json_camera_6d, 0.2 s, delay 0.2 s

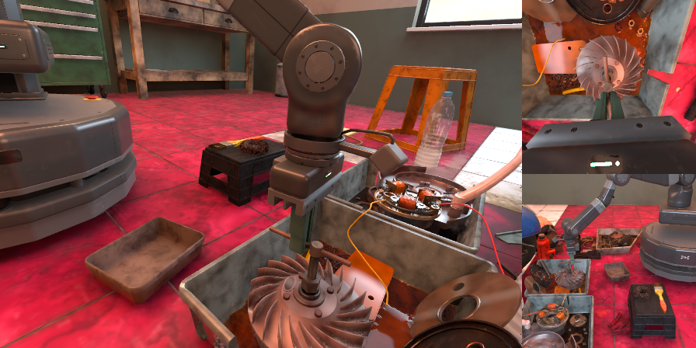R 54 92 368, -5 92 39, -59 29 -76, 6. Camera 378, 5 -92 -39
{"arm": {"position": [0.054, 0.092, 0.368], "rotation": [0.807, 0.267, -0.527, -0.589, 0.286, -0.756], "gripper": 0.006}}

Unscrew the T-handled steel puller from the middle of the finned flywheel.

{"arm": {"position": [0.054, 0.092, 0.369], "rotation": [0.805, 0.269, -0.529, -0.591, 0.284, -0.755], "gripper": 0.024}}
